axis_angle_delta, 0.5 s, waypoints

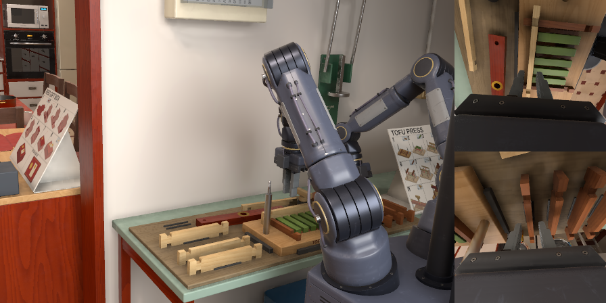R 413 -231 870, -38 0 -93, -1 -100 0, 32. L 470 5 928, 1 -1 -100, -100 0 -1, 22. Base. Camera -591 919 1402, 81 -53 -25, -53 -84 5

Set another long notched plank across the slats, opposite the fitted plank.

left position: -1.8 8.4 9.3; rotation: -0.03 0.98 -0.18 0.5; gripper: 2.6
base: 0.0 0.0 0.0
